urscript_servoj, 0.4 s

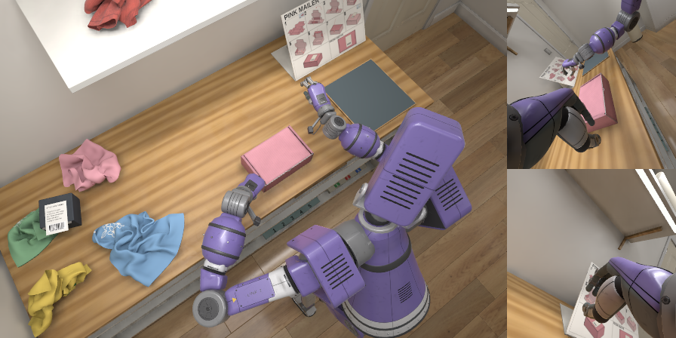R joints 50 31 -33 101 146 48 -111, 662 -224 963, 76 -16 -63, 62 -12 78, 21, tips 15 30 123, 23 67 125, 6 66 124, -10 40 65. L joints 51 75 -24 134 -95 60 159, 396 193 982, 17 1 -98, -39 92 -6, 9, tips 15 -30 124, 16 -64 126, 6 -43 75, -10 -40 66. Torso joints 432. Base. Camera 28 446 2212, 33 -23 -92, -53 -85 2
servoj([0.8799, 0.5479, -0.5684, 1.7628, 2.5395, 0.8424, -1.9398]) # right
rq_move(199) # right
set_thumb([0.015, 0.030, 0.123]) # right
set_index([0.023, 0.067, 0.125]) # right
set_middle([0.006, 0.066, 0.124]) # right
set_ring([-0.010, 0.040, 0.065]) # right
servoj([0.8897, 1.3008, -0.4264, 2.3370, -1.6533, 1.0420, 2.7741]) # left
rq_move(231) # left
set_thumb([0.015, -0.030, 0.124]) # left
set_index([0.016, -0.064, 0.126]) # left
set_middle([0.006, -0.043, 0.075]) # left
set_ring([-0.010, -0.040, 0.066]) # left
set_torso([0.432])
set_base([0.000, 0.000, 0.0000])

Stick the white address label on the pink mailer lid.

rq_move(185) # right
set_thumb([0.015, 0.026, 0.124]) # right
set_middle([0.006, 0.067, 0.125]) # right
rq_move(230) # left
set_thumb([0.015, -0.029, 0.124]) # left
set_index([0.016, -0.064, 0.125]) # left
set_ring([-0.010, -0.040, 0.067]) # left
set_base([0.000, 0.000, 0.0001])
